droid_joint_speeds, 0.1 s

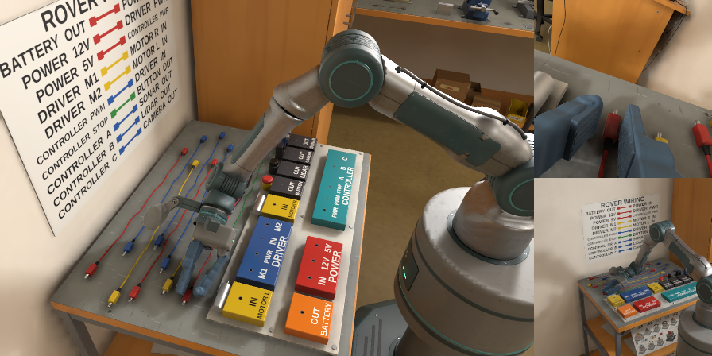R joints -6 59 91 84 63 29, 636 287 21, 6 90 -44, 100 -2 8, 20. Torso joints 53. Base. Camera 391 710 726, 16 -75 -65, -97 -25 5

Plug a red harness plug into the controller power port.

[0.00, 0.00, 0.00, 0.00, 0.00, 0.00, 0.77, 0.000, 0.000, 0.000, 0.00]
